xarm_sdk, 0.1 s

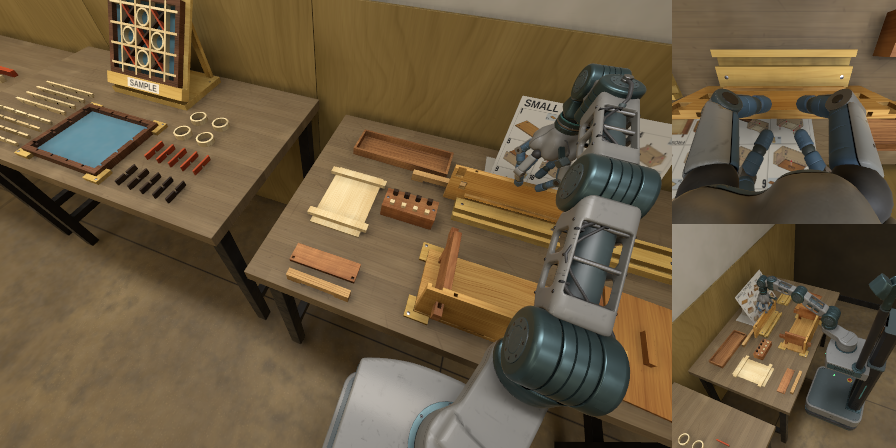R 743 -84 962, 0 1 -100, 71 71 0, 51, tips 0 -35 157, 36 0 157, 0 35 157, -35 0 157. Base. Head 22 54. Camera 8 190 1544, 54 22 -81, 37 -93 0
arm.set_servo_cartesian([743.0, -84.0, 962.1, 179.7, -0.1, 134.8])
arm.set_gripper_position(273)
arm.move_thumb(0.0, -35.5, 157.1)
arm.move_index(35.6, 0.0, 157.3)
arm.move_middle(0.0, 35.0, 157.1)
arm.move_ring(-35.1, 0.0, 156.9)
base.move(0.0, 0.0, 0.0)
head.move(22.0, 54.0)

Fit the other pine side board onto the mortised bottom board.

arm.set_servo_cartesian([743.4, -83.1, 962.0, 179.6, 0.0, 134.9])
arm.move_index(35.7, 0.0, 157.3)
arm.move_middle(0.0, 35.1, 157.0)
arm.move_ring(-35.2, 0.0, 156.9)
base.move(0.2, 0.0, 0.0)
